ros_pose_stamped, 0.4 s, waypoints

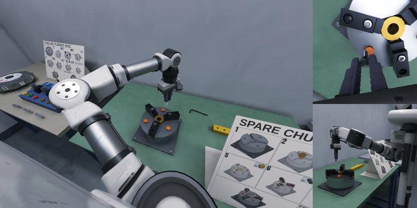R 682 126 225, 0 0 -100, -84 54 0, 15. Base. Camera 246 29 614, 67 25 -70, 35 -94 0
pose: {position: {x: 0.6821, y: 0.1261, z: 0.2254}, orientation: {x: -0.480, y: 0.877, z: -0.002, w: 0.001}}
gripper: {position: 0.0149}
base: {forward: 0.0000, left: 0.0000, turn_left: 0.000}

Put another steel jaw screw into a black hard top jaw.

pose: {position: {x: 0.6693, y: 0.2016, z: 0.2230}, orientation: {x: -0.816, y: 0.578, z: -0.003, w: 0.001}}
gripper: {position: 0.0000}
base: {forward: 0.0000, left: 0.0001, turn_left: 0.000}
